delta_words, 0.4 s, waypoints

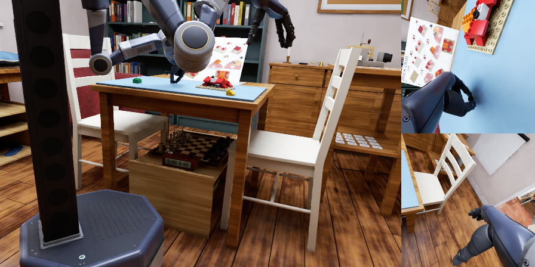R 199 -29 868, 0 100 0, 96 0 29, 96, tips 15 -12 123, 21 106 124, 4 106 125, -13 107 122, -28 104 102. L -122 161 1394, -32 89 31, -74 -4 -67, 4, tips 16 -32 125, 16 -59 126, 7 -43 68, -10 -41 60, -22 -40 55. Base. Camera 912, 2 30 96, 100 -5 0

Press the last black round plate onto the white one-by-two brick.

R right 0 L right 1 down 1 near 2 tipaway 7 tipleft 6 close 4t500495499i500505498m500500500r500500500l501500500 B500500500
